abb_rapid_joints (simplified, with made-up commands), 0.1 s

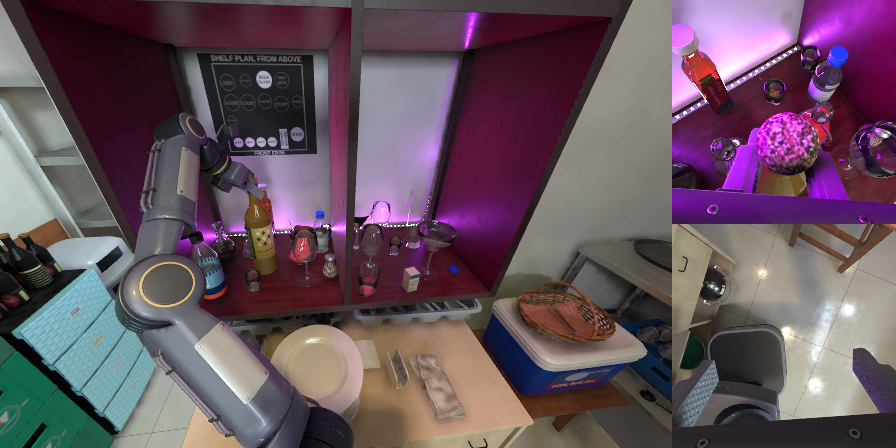R joints -13 -11 2 93 -22 93 11, 333 -269 505, 17 -1 -99, 0 -100 1, 110. L joints -44 -29 -71 39 -29 93 -38, 157 717 587, 59 26 -77, 41 -91 1, 30. Torso joints 590. Base. Head 58 30. Camera 19 78 839, 47 73 -50, 84 -54 0
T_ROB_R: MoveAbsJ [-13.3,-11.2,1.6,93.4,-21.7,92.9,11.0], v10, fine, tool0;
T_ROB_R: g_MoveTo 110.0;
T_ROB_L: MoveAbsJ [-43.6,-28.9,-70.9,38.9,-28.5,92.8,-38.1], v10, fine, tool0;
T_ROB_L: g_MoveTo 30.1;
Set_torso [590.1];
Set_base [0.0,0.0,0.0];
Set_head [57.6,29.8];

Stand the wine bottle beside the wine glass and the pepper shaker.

T_ROB_R: MoveAbsJ [-13.2,-11.3,1.5,93.5,-21.7,92.8,10.8], v20, fine, tool0;
T_ROB_L: MoveAbsJ [-47.2,-26.8,-72.2,33.1,-28.8,96.2,-38.2], v300, fine, tool0;
T_ROB_L: g_MoveTo 10.5;
Set_base [0.0,0.1,0.0];
Set_head [57.5,29.8];
